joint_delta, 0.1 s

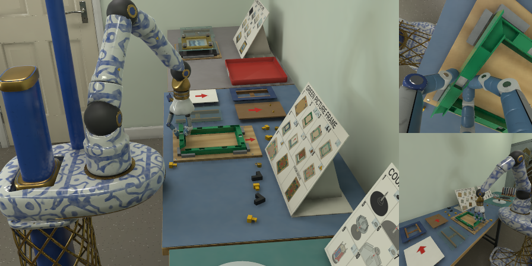R joints -75 33 -26 117 26 37 30, 298 326 56, -3 0 -100, 100 1 -3, 11, tips 0 -19 145, 5 9 141, -6 9 141. Torso joints 589. Base. Camera 287 -1356 901, 4 89 -45, 100 -6 -4

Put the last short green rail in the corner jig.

R510511509496506497490489t500524486i483484485m517484485 B500500500
